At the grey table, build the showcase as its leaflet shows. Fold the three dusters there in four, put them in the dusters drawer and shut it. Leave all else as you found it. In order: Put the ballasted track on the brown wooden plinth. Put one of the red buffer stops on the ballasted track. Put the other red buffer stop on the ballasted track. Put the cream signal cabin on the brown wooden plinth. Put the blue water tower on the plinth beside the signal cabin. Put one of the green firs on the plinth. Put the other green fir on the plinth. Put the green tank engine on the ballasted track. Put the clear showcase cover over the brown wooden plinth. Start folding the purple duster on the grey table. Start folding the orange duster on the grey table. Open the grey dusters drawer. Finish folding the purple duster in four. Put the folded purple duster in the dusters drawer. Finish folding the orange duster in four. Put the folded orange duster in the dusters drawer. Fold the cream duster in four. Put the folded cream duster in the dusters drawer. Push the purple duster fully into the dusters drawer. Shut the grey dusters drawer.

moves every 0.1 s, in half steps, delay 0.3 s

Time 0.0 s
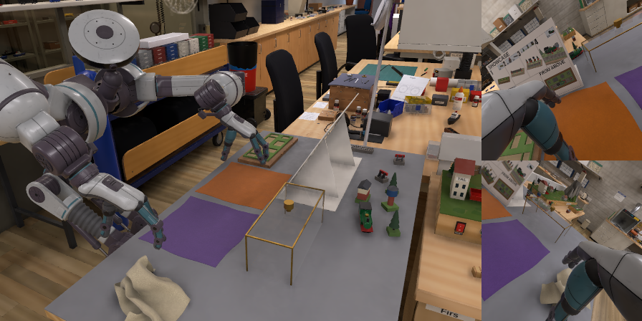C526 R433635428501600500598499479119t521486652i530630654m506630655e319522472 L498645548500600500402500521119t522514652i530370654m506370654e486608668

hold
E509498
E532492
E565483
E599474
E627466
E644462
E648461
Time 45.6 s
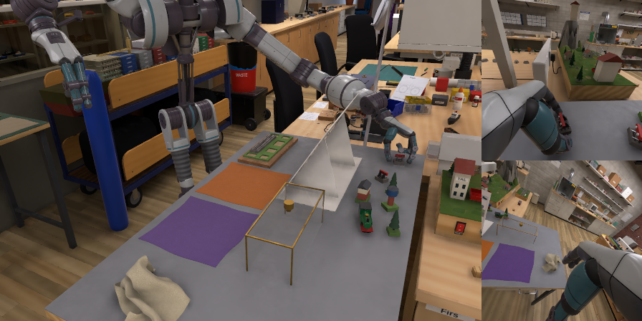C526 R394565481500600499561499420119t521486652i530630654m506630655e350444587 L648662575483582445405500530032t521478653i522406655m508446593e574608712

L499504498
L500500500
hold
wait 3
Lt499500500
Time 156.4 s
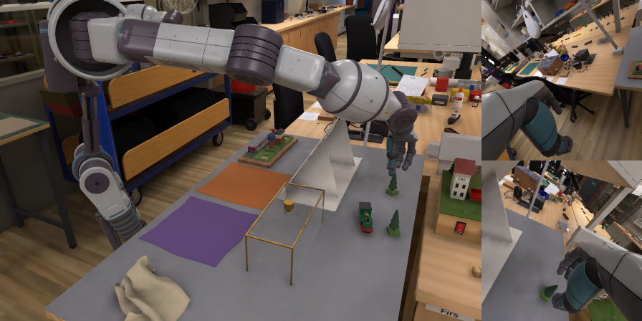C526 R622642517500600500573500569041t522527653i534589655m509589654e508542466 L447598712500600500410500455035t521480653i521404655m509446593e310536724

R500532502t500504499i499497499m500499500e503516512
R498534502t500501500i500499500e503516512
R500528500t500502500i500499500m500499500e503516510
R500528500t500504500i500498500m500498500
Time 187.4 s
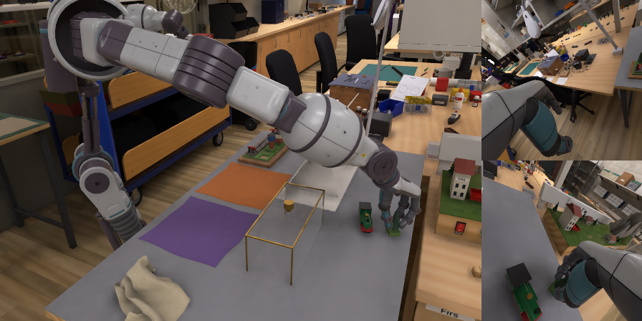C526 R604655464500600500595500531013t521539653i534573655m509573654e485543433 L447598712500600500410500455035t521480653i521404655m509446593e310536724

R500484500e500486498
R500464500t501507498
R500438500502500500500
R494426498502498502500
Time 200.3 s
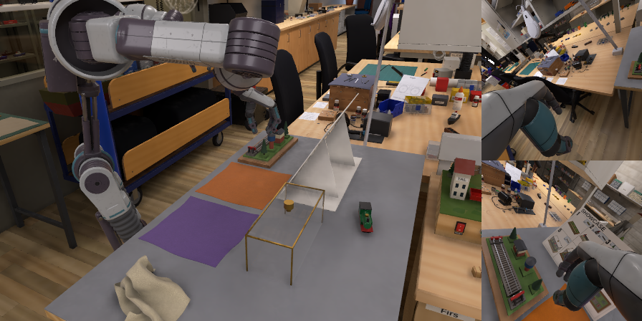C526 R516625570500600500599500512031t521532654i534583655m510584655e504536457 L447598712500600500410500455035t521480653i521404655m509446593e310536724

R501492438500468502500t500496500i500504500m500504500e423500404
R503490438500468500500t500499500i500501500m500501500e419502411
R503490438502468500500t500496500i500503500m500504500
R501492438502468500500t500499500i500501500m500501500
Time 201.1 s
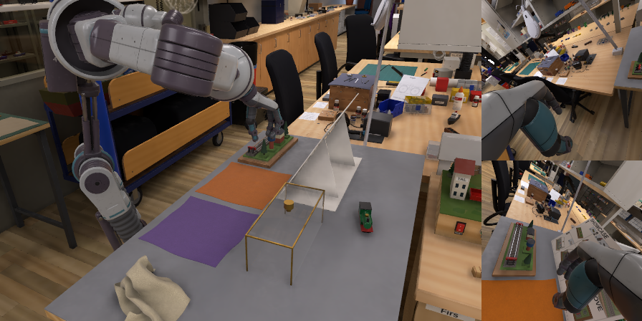C526 R516621545500600500583500555041t521527654i534589655m509589655e471536421 L447598712500600500410500455035t521480653i521404655m509446593e310536724

R508492424500476500500t500496500i500504500m500504500
R508492418500482500500t500499500i500501500m500501500
R509492412500486502500t500496500i500504500m500504500e413520461
R511490411500488502500t500499500i500501500m500501500
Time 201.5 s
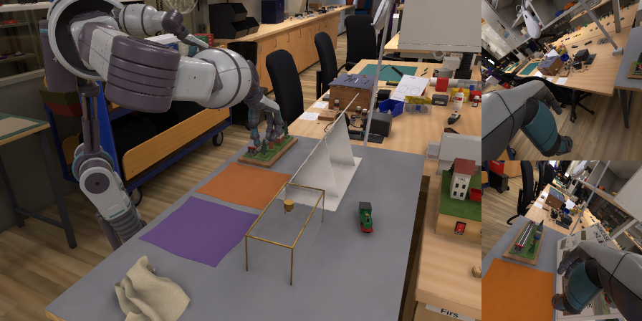C526 R518619529500600500569500573048t521524654i534592655m509593654e453539410 L447598712500600500410500455035t521480653i521404655m509446593e310536724

R513490409500488500500t500496500i500504500m500504500
R511490409500486500500t500499500i500501500m500501500
R511490409500486500500t500496500i500504500m500503500e435512483
R511490409498488500500t500499500i500501500m500501500e439516485
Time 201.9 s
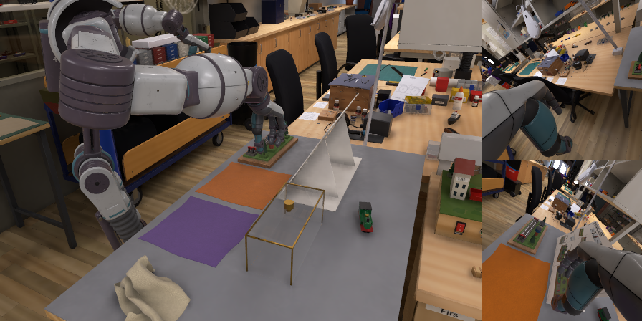C526 R520617510500600500562500579054t521521654i534595655m509596654e436542403 L447598712500600500410500455035t521480653i521404655m509446593e310536724

R511490409498488500500t500496500i500504500m500504500e449516490
R513492409498486502500t500499500i500501500m500501500e460510493
R521490415500486502500t500496500i500504500m500504500e474510496
R528494422500488502500t500499500i500501500m500501500e490508499
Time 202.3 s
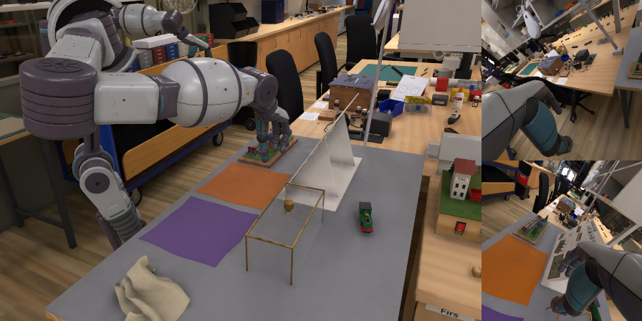C526 R521615493500600500555500583058t521519654i534597655m509598654e423545399 L447598712500600500410500455035t521480653i521404655m509446593e310536724

R547496435498488500500t500496500i500504500m500504500e518504503
R564500447498488500500t500499500i500501500m500501500
R578502456498488500500t500495500i500504500m500504500
R583506460498490502500t500498500i500501500m500501500
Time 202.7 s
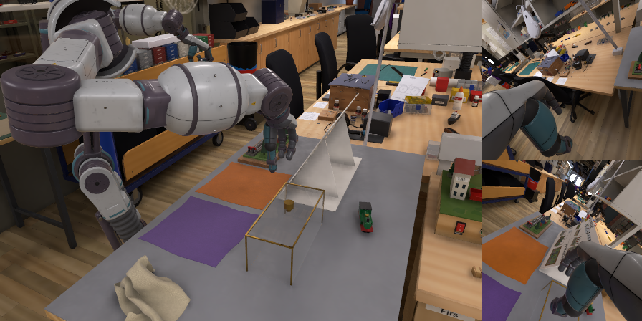C526 R527613477500600501547500588063t521516654i534600655m509600654e420547399 L447598712500600500410500456035t521480653i521404655m509446593e310536724

R587504463498490500500t501495500i500504500m500504500
R587502465498488500500t501499500i500501500m500501500
R583502462498488500500t500496500i500504500m500504500
R585502464498490498500t500498500i500502500m500502500
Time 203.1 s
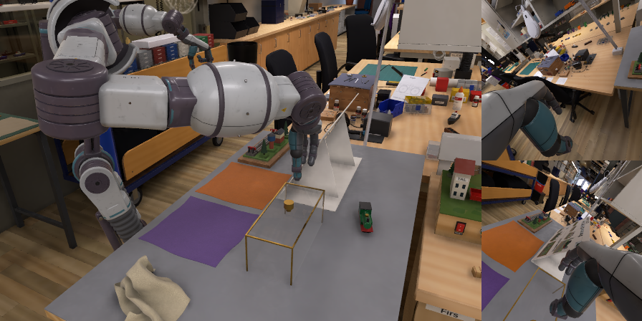C526 R546614468499600500539500592072t521512654i534604655m509604654e434544402 L447598712500600500410500455035t521480653i521404655m509446593e310536724

R583506468498490498500t500495500i500505500m500505500
R580512478500490500500t500498500i500502500m500502500
R574524498498490500500t500495500i500504500m500505500
R571536518498490500500t500498500i500502500m500502500
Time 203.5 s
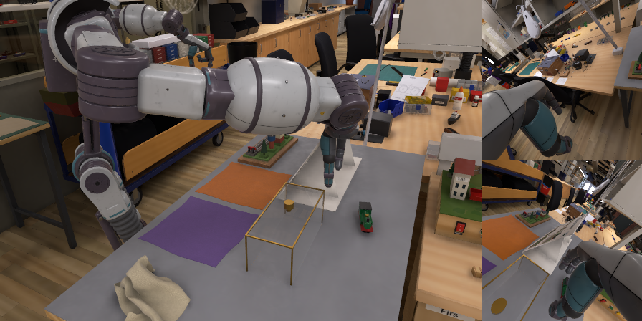C526 R561614461500600500532500595077t521509654i534607655m509607654e451539408 L447598712500600500410500455035t521480653i521404655m509446593e310536724

R565546535498490498500t500495500i500505500m500505500
R561550543498492498500t500497500i500502500m500502500
R557554545498492498500t500495500i500505500m499505500
R551558542498492500500t500497500i500502500m499502500
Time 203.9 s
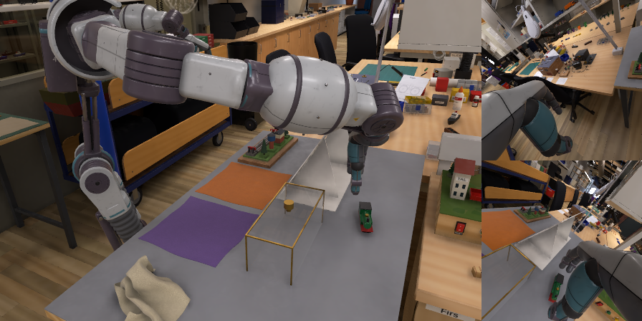C526 R577622465499600500524500597087t521504654i534612655m510612654e469535419 L447598712499600500410500455035t521480653i521404655m509446593e310536724

R537562537t500495500i500505500m500505500
R524560532500498498500t500493500i500507500m500507500
R511540517t500490500i500510500m500510500
Rt500491499i500509499m500509500
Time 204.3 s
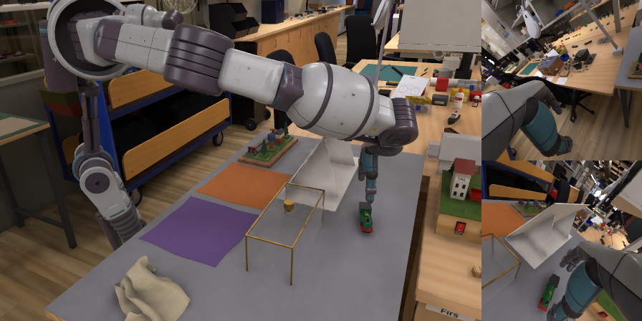C526 R586633473499600500520501598095t521500654i534615655m509616654e484537431 L447598712499600500410500455035t521480653i521404655m509446593e310536724

hold
hold
hold
hold
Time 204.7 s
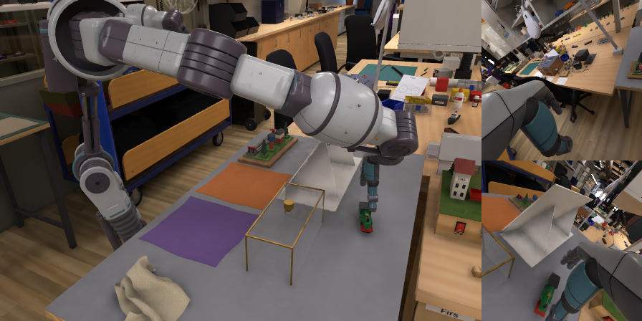C526 R588638475500600500520500598117t521489653i534627654m509626655e486539434 L447598712500600500410500455035t521480653i521404655m509446593e310536724

R502516506i500501500m500501500
R503528510
R501526508m500501500
hold
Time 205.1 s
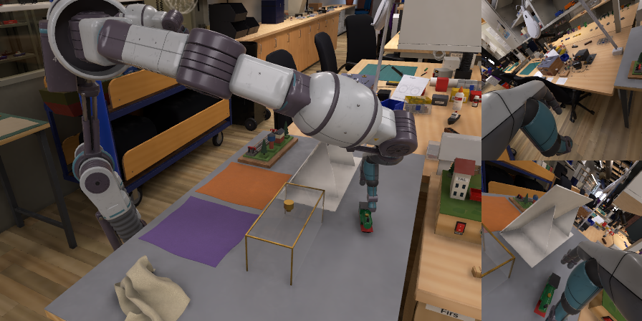C526 R588639475500600500520500598118t521489653i534628654m509627655e486539434 L447598712500600500410500455035t521480653i521404655m509446593e310536724

hold
hold
hold
hold
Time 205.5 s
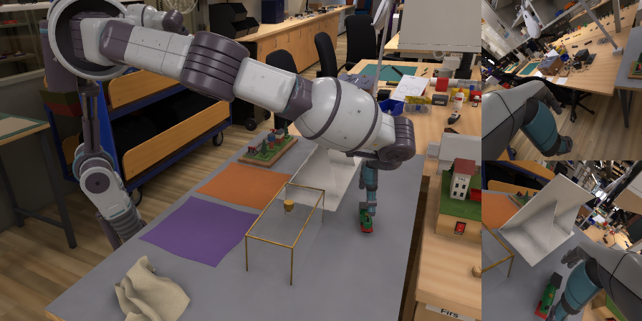C526 R588642476500600500520500598119t521489653i534628654m509628655e487541435 L447598712500600500410500455035t521480653i521404655m509446593e310536724

R500508500t500501500i500498500m500499500
R500516500i500499500
R500526500e504520504
R500532500e504528504
R498540498
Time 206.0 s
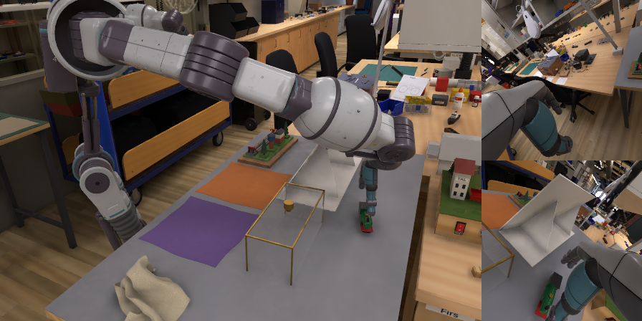C526 R588643476500600500520500598117t521490653i534627654m509627655e488541436 L447598712500600500410500455035t521480653i521404655m509446593e310536724

R500540500i500499500
R500538500
R500536500e505526510
R500528500e504526506
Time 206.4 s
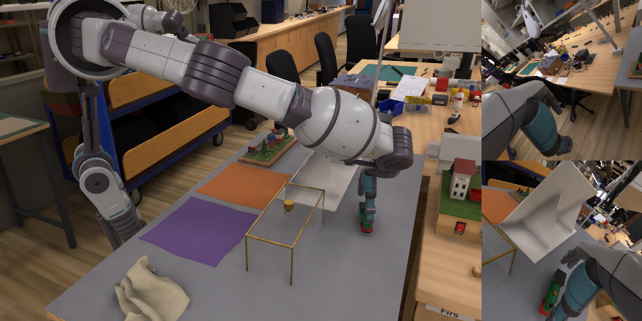C526 R588650476500600500520500598117t521490653i534627654m509627655e489546437 L447598712500600500410500455035t521480653i521404655m509446593e310536724

R500522500e504516506
hold
R500502502500500500500
hold
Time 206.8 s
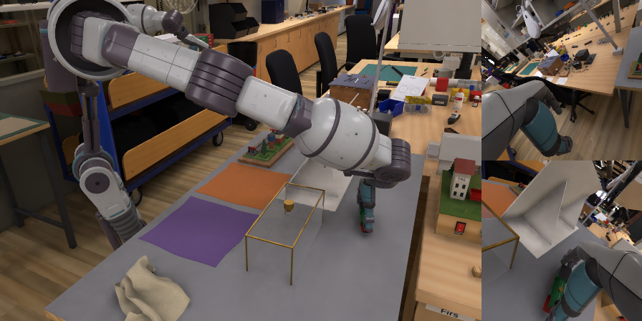C526 R588656476500600500520500598116t521490653i534626654m509627655e489551439 L447598712500600500410500455035t521480653i521404655m509446593e310536724

hold
Rt500504501i500496501m500498500
Rt500505501i500495501m500495500
hold
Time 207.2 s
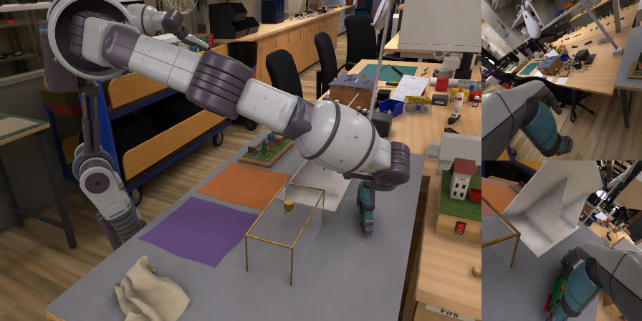C526 R588657476500600500520500598116t521490653i534626654m509627655e490551439 L447598712500600500410500455035t521480653i521404655m509446593e310536724

Ri500499500m500499500
Rt500505501i500498500m500499500
Rt500499500i500501500
Rt500503500i500499500m500497500
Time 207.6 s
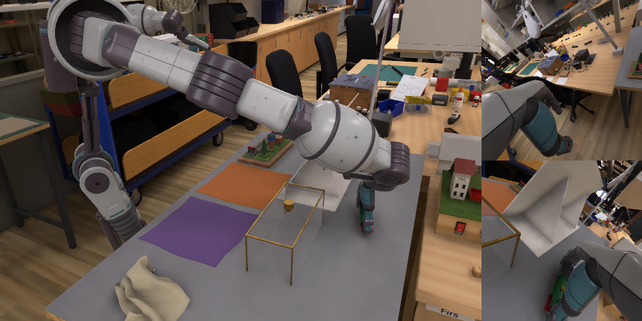C526 R588657476500600500520500598105t521496654i534622655m509622655e490551439 L447598712500600500410500455035t521480653i521404655m509446593e310536724

Rt500498499m500499500
Rt500502499i500496500m500496500
Rt500505500i500493500m500493500
Rt500509500i500491500m500490500
Rt500503500i500495500m500496500
Rt500502500i500503500m500501500
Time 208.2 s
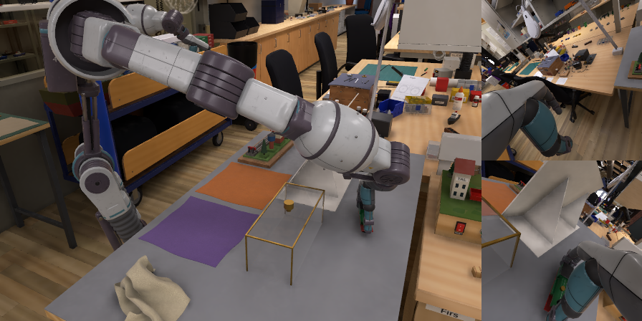C526 R588657476500600500520500598096t521500653i534615655m509616654e490551439 L447598712500600500410500455035t521480653i521404655m509446593e310536724

Rt500506501i500502500m500501500
Rt500509501i499500500m500499500
Ri499498500m500497500
Rt500508501i500495501m500494500
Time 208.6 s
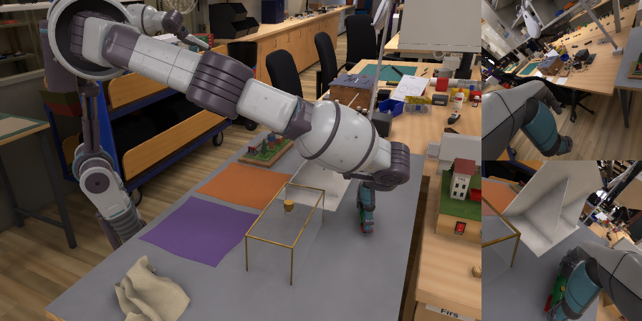C526 R588657476500600500520500598094t521501653i534616655m509616654e490551439 L447598712500600500410500455035t521480653i521404655m509446593e310536724

hold
hold
Rt500508500
hold
hold
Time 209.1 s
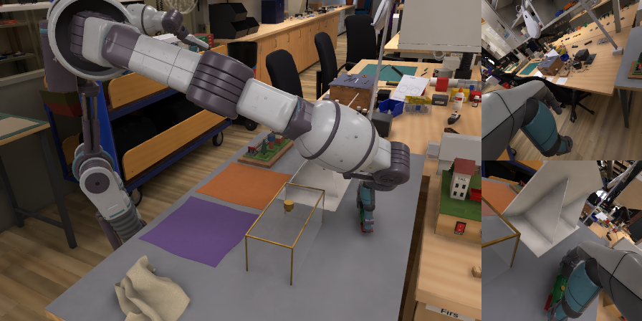C526 R588657476500600500520500598092t521502653i534615655m509615655e490551439 L447598712500600500410500455035t521480653i521404655m509446593e310536724

hold
R500494500
R500488500
R500484500
R500484500
R500482500
R500482500
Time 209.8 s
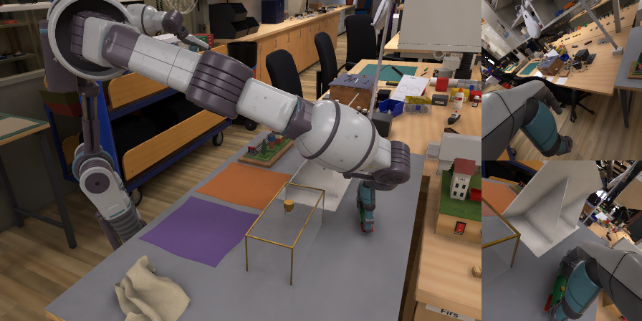C526 R588656476500600500520500598092t521502653i534615655m509614655e489550439 L447598712500600500410500455035t521480653i521404655m509446593e310536724

R500484500
R500486500
R500490500
hold
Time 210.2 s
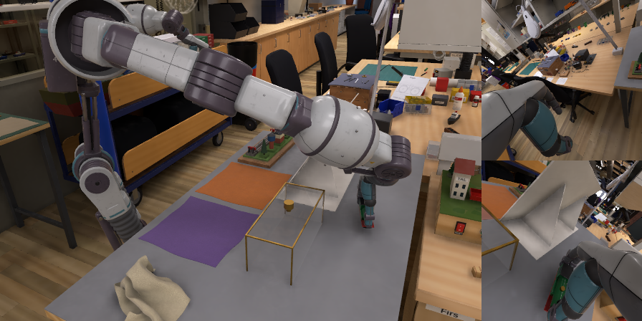C526 R588653476500600500520500598092t521502653i534615655m509614655e488549437 L447598712500600500410500455035t521480653i521404655m509446593e310536724

hold
R500484500
R500466500
R498446498
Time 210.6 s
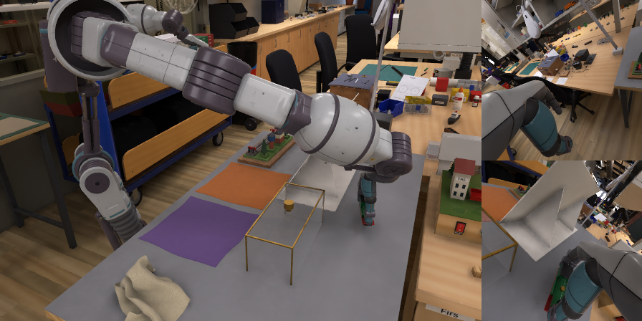C526 R588651476500600500520500598092t521502653i534615655m509614655e488548437 L447598712500600500410500455035t521480653i521404655m509446593e310536724

R494436496
R489428489
R483428481502500500500
R474432468502504500500e459470459
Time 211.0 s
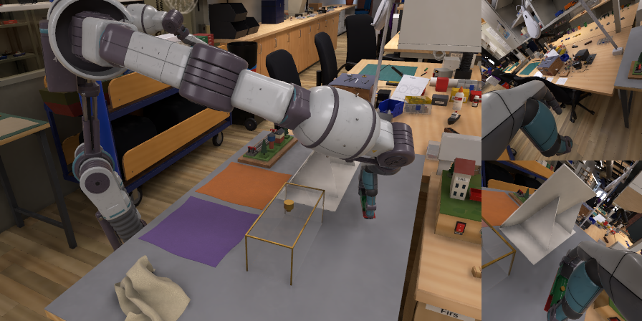C526 R587640475500600500520500598092t521502653i534615655m509614655e485545434 L447598712500600500410500455035t521480653i521404655m509446593e310536724

R467438459
R463438455500504500500
R461442455500506502500
R455446460500506502500
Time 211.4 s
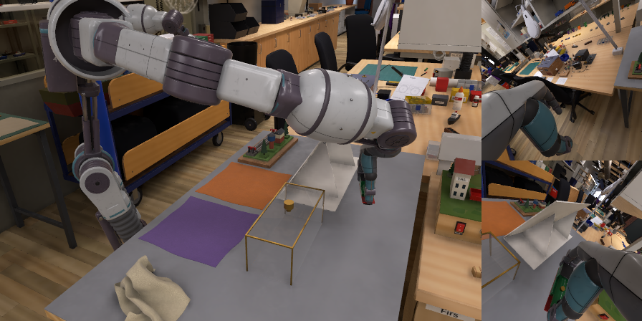C526 R583628470500600500521500598092t521502653i534615655m509614655e477539425 L447598712500600500410500456035t521480653i521404655m509446593e310536724

R448456466502506502500
R438468473502506500500
R427478480500506500500
R421484488500508500500
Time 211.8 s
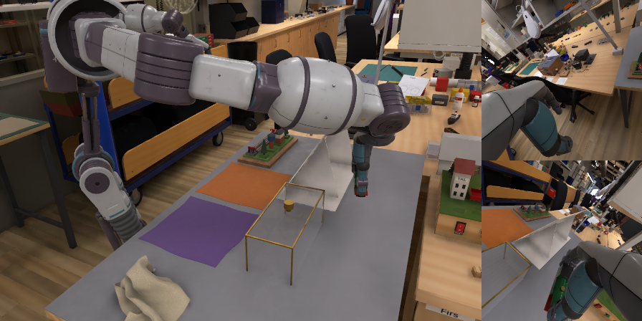C526 R573617462500600500525500597092t521502653i534615655m509614655e465537416 L447598712500600500410500455035t521480653i521404655m509446593e310536724

R418488496500508502500
R419492506502506502500e420504466
R422494518502506500500
R426498528502508500500t501509501i499497500
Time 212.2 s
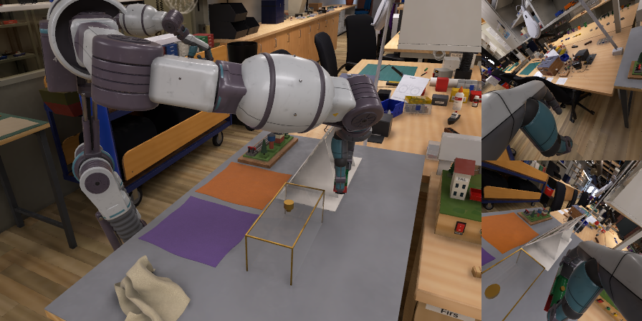C526 R558614458500600500531500595092t521502653i534615655m509614655e448536407 L447598712500600500410500456035t521480653i521404655m509446593e310536724

R427498536502508502500
R427498540502506502500
R426498544500506500500
R428500545500506500500
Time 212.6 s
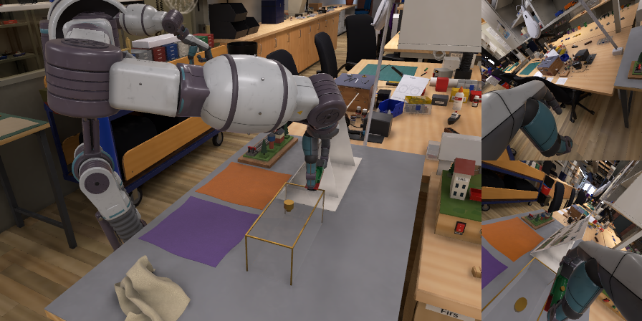C526 R540613465500600500536500593092t522502654i533615655m509614655e434536402 L447598712500600500410500455035t521480653i521404655m509446593e310536724

R432500547502506500500e455498490
R442502554502506502500e468498494
R453502561502506500500e482496497
R465506569e502494500
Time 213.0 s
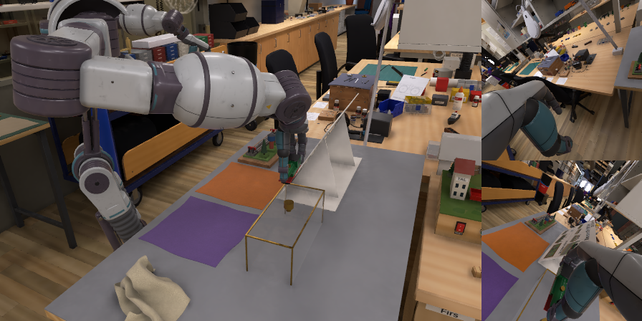C526 R528613473500600500540500592092t522502654i533615655m509615655e423534399 L447598712500600500410500455035t521480653i521404655m509446593e310536724

R474506576500502500500e518496503
R480508581500502502500e534496507
R482508583502504500500e537498509
R482506583e537502509
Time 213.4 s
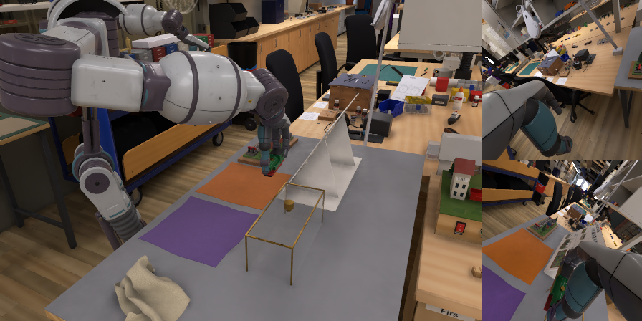C526 R519615489500600500543500590092t522502654i533615655m509615655e422533399 L447598712500600500410500455035t521480653i521404655m509446593e310536724

R480508581500502500500
R480508581500502500500
R482506583t499509500i501497500
R482508583502502500500
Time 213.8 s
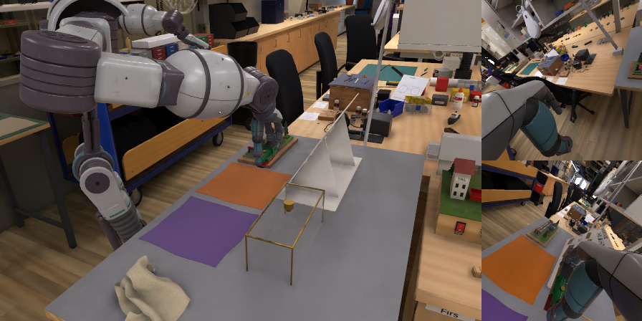C526 R516616503500600500545500590092t522502654i533615655m509615655e431533401 L447598712499600500410500455035t521480653i521404655m509446593e310536724

R482508581502504500500
R482508581
R484506581500502498500
R488506581
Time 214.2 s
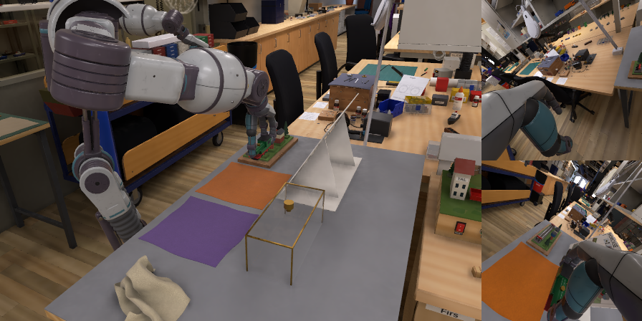C526 R511618522499600500547500588092t521502653i534615655m509615655e442534405 L447598712499600500410500455035t521480653i521404655m509446593e310536724

R492506584
R498506584
R502506584
R504506583
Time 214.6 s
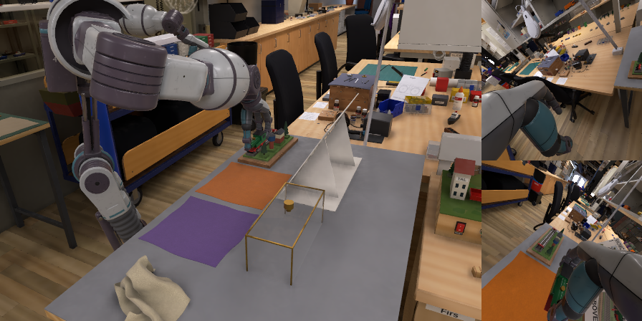C526 R509620537500600500547500588092t521502653i534615655m509615655e457537411 L447598712500600500410500455035t521480653i521404655m509446593e310536724

R504506583e578514558
R504506583e577510564
R504506585e575510566
R502506584
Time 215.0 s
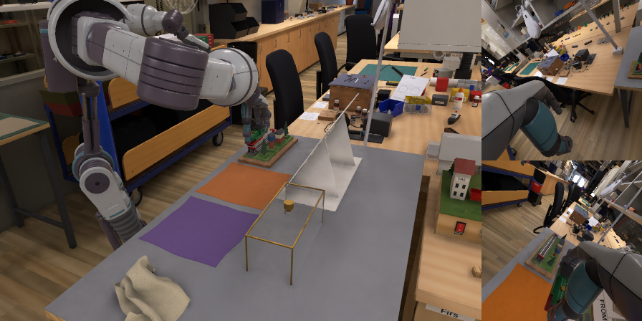C526 R510622557500600500547500588092t521502653i534615655m509615655e473540422 L447598712499600500410500455035t521480653i521404655m509446593e310536724

R502506578
R502502550
hold
hold
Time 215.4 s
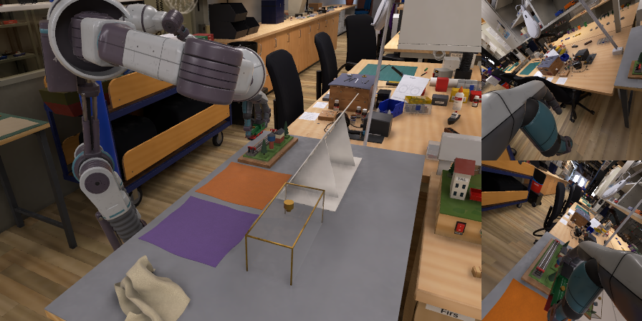C526 R510623572500600500547500588092t521502653i534615655m509615655e488543436 L447598712499600500410500455035t521480653i521404655m509446593e310536724

R498498496
hold
hold
R501502534
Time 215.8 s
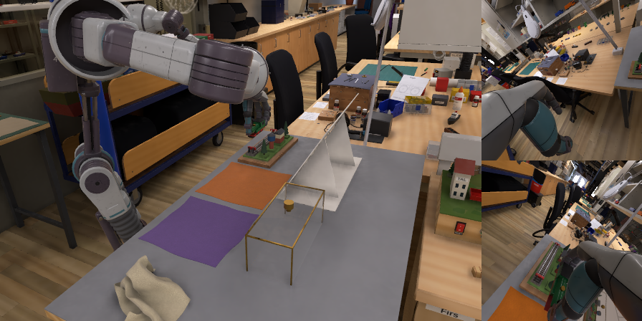C526 R511623574500600500547500588092t521502653i534615655m509615655e490544438 L447598712500600500410500455035t521480653i521404655m509446593e310536724

R503504568
R505508587e560514583
R507512585t501509501e554512582
R512514581
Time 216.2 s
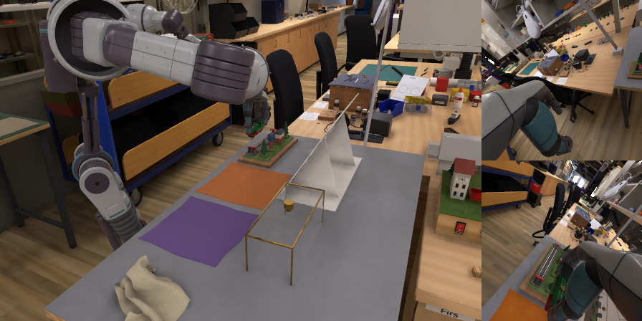C526 R511624583500600500547500588092t521502653i534615655m509615655e494545444 L447598711500600500410500455035t521480653i521404655m509446593e310536724

R516518577
R522526574
R525532570
R525536564
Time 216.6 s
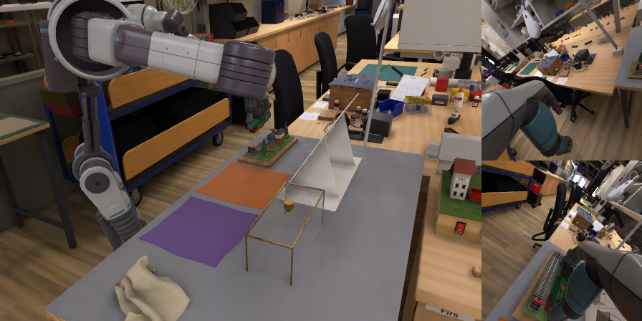C526 R513627597500600500547500588092t522502653i534615655m509615655e505548461 L447598712500600500410500455035t521480653i521404655m509446593e310536724

R522544554e520522558
R515552539
R510556523
R505552510
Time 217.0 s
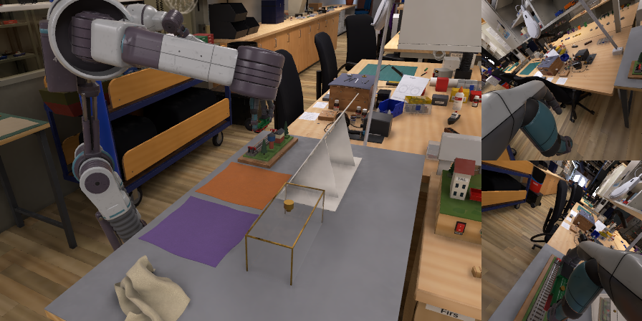C526 R519636612500600500547500588092t522502653i534615655m509615655e510553475 L447598712499600500410500455035t521480653i521404655m509446593e310536724

R502540504
R500520502
R500508498
hold
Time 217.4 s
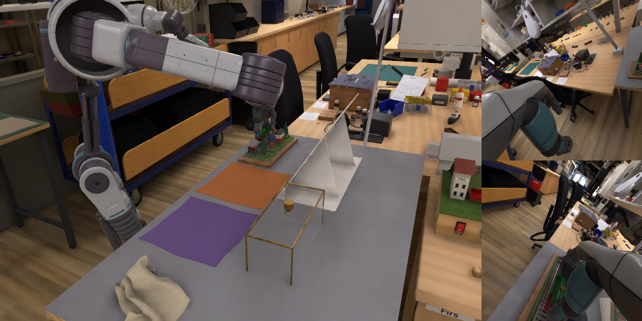C526 R520645614500600500547500588092t522502653i534615655m509615655e511559480 L447598712500600500410500455035t521480653i521404655m509446593e310536724

hold
R502500502
R502502502
R502504502
R502504502
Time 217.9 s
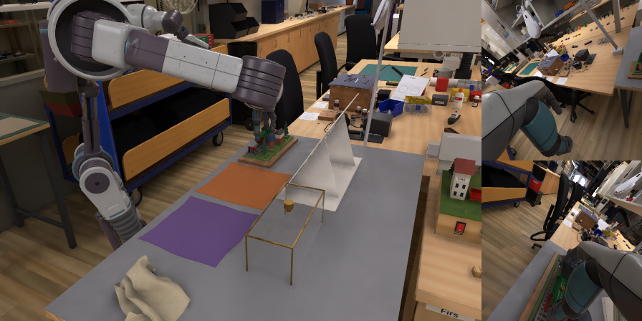C526 R520646614500600501547500588092t522502653i534615655m509615655e510560480 L447598712500600500410500455035t521480653i521404655m509446593e310536724

hold
hold
hold
hold
